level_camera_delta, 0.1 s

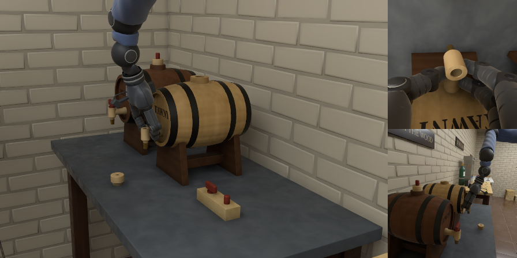R -120 372 1328, 24 92 30, -47 -16 87, 15, tips 0 -18 175, 15 19 177, -15 20 178. Camera 521, 0 26 97, 100 -1 0

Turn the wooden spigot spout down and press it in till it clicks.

R512499506500501499485t500533482i500473488m500471487
